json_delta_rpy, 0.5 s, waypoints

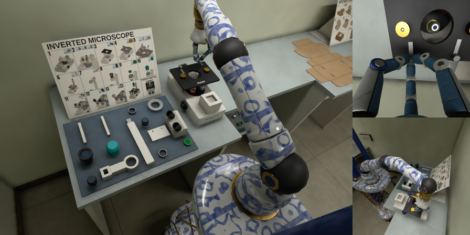R 658 -121 172, -9 -11 -99, 50 85 -14, 7, tips 0 -11 146, 10 5 146, -11 5 146. Base. Camera 11 409 754, 50 -37 -78, -44 -89 14

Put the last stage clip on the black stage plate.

{"arm": {"position": {"x": 2.3, "y": 0.0, "z": -3.3}, "rotation": {"roll": 0.0, "pitch": -0.5, "yaw": 0.0}, "grip": 0.00, "thumb": {"thumb_x": 0.0, "thumb_y": 12.5, "thumb_z": -6.7}, "index": {"index_x": -18.1, "index_y": -8.9, "index_z": -11.0}, "middle": {"middle_x": 19.0, "middle_y": -8.0, "middle_z": -12.0}}, "base": {"forward": 0.0, "left": 0.1, "turn_left": 0.0}}
